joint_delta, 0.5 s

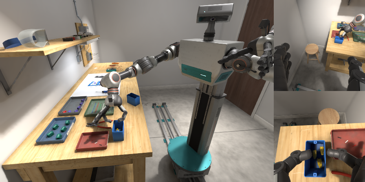R joints 75 -6 -52 21 -104 66 -144, 772 80 99, 20 53 -82, 94 -35 0, 30, tips 0 -25 129, 23 102 129, 0 23 130, -23 101 131. L joints -12 78 76 142 -84 90 -59, 353 366 414, 86 -12 -50, -19 -98 -9, 126, tips 0 76 145, 23 -74 147, 0 -74 147, -23 -74 147. Torso joints 753. Base. Camera 908 616 543, -40 -80 -44, -89 46 -2

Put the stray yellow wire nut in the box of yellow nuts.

R515593472772413540857501t500500500i500500500m500500500r500502498 L500500500500499500500500
